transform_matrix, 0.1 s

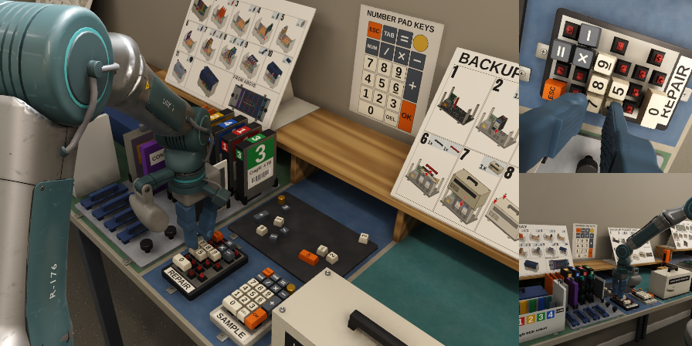R 423 295 50, -1 0 -100, -100 -9 1, 18. Base. Camera 72 -344 699, 52 64 -57, 78 -63 0
matrix: 0.094 -0.996 -0.008 0.423 -0.996 -0.094 0.002 0.295 -0.002 0.008 -1.000 0.050; gripper: 0.018
base: 0.000 0.000 0.000

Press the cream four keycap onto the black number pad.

matrix: 0.092 -0.996 -0.011 0.422 -0.996 -0.092 0.001 0.294 -0.002 0.011 -1.000 0.038
